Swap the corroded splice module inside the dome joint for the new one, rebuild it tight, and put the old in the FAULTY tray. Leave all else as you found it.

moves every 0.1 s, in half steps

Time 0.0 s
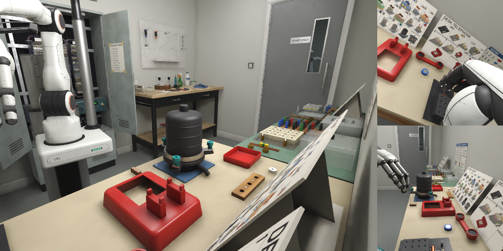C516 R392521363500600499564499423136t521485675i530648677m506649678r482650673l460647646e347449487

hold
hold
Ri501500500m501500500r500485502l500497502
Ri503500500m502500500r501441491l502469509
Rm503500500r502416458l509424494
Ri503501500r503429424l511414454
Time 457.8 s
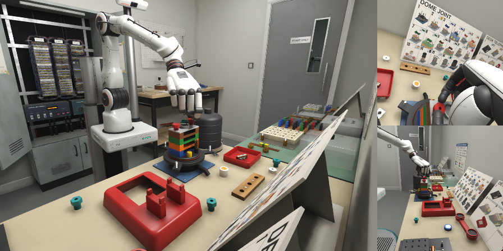C516 R503543424508600499531496405009t525544656i526584658m509564589r486561580l469560573e402448512

R496506503501556503500
R496506503499576502500
R496506503499586502500
R496504503500588504500
R497504501500594504500
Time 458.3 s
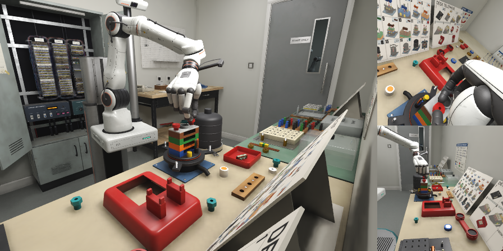C516 R502543424506600494468496405009t525544656i526584658m509564589r486561580l469560573e416450505

R499504502501596503500
R499504502501598503500
R499504502501596503500
R499504502501596503500
R499504502502592501500
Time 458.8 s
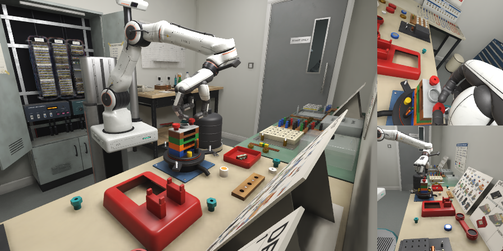C516 R502543424498600492404496474009t525544656i525584658m509564589r486561580l469560573e442461492

R499504502502564501500
R499502502502528501500t503519491i503482490
Rt501508497i501492496
R499500502t500499500i501500500
Ri500501500
Rt500497500i500502500
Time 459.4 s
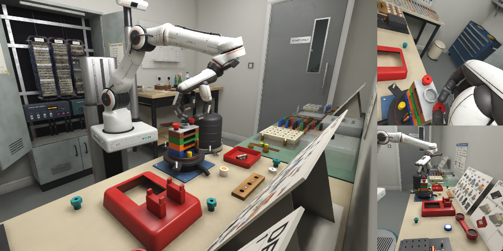C516 R502543424496600493400496494009t525544655i526585658m509564589r486561580l469560573e448467486

Rt500496500i500503500
R497498501t500495500i500505500m500500501r500500501l500500501
Ri499509499m500499507r500498506l500500504
Rt500500499i499506499m500497510r500498505l501497507
Ri499502499m500498511r500497509l502495506
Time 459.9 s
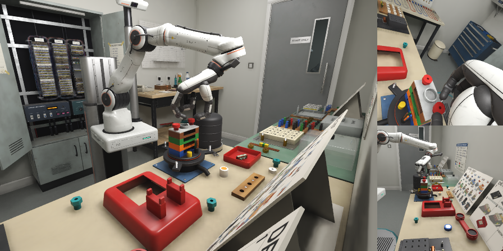C516 R502543424496600494400496494018t525539655i525594657m509562595r486559584l469559576e448467486

R497500501500498500500m499500508l501497506
R497500501500470500500m499501506r500499507l501499505
R499500502501432498500r500500503l500500503
R498496504501412498500t499501500m500500502r500500503l500500502
R496496503501404498500
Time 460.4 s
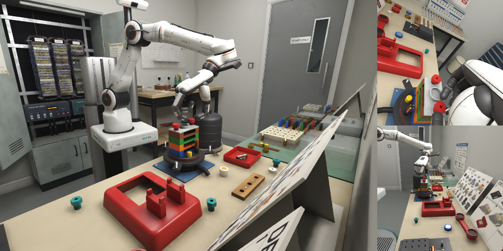C516 R502544424499600494412496453016t525540654i524593657m509562604r486557592l469555584e439459493

R496496500501404498500m500500501
R496496500501402498500l501500501
R495496502499404497500
R496496503499404497500
R497496501499410497500
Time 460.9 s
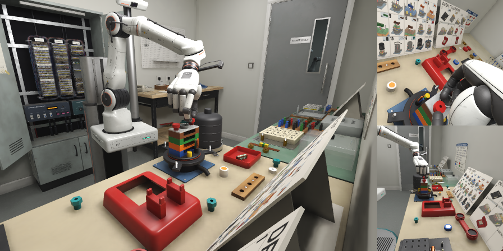C516 R502544424503600496482497402015t524541654i524593657m509562605r486557594l470555585e414449506

R496496498499418497500
R496496500501428498500
R497496501499442497500
R498496499499454497500
R498496499499460497500
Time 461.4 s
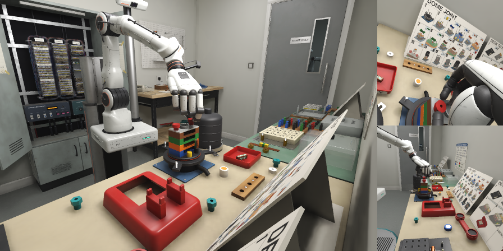C516 R502544425504600499543497410015t524541654i524593657m509562605r486557594l470555585e402448512

R496496498501460498500
R496496498501462498500
R497496496499462497500
R499496497499464497500
R498496499501464498500
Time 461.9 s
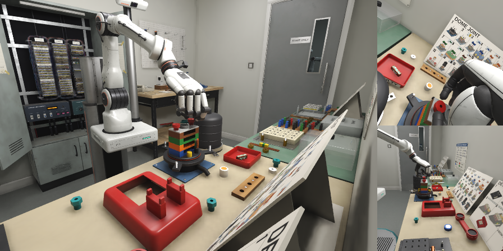C516 R502544424504600500572497431015t524541654i524593657m509562605r486557594l470555585e402448512

R498498499501462498500
R498498499501462498500
R498498499501460498500
R499496497501456498500
R499498497501454498500
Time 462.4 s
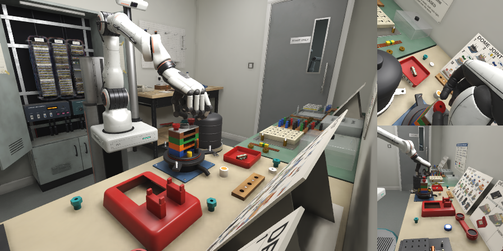C516 R502543424503600501593497463015t524541654i524593657m509562605r486557594l470555585e405448507

R500498500501450498500
R500498500501442498500
R498498499501432498500
R498500499500422500500
R498502499500416500500
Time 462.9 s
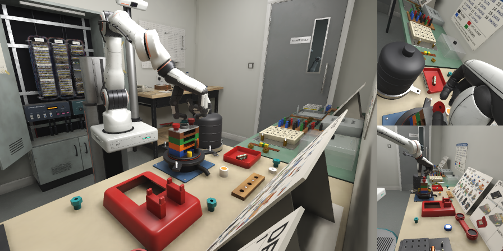C516 R502543424503600500598497521015t524541654i524593657m509562605r486557594l470555585e413451494

R498504499503426499500t501504500i501495500
R498504499504460500500
Rt500504500i500495500
R496498503502500501500i500494500
Rt500497500
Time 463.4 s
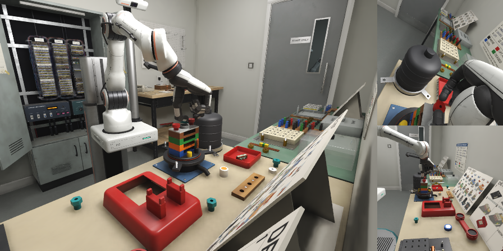C516 R502544424503600502585496552009t524545655i525588657m509562605r486557594l470555585e419455484

Rt500499500i500498499
R497500501500516500500t501507497i502492495m500500497r500500497l500501497
R497500501499552502500t502515494i503485492m500500495r500500496l501500496
R496498503499578502500t502518492i503483491r500500496l501501496
R496498503498580499500i503483491m500500495r500500496l501501496
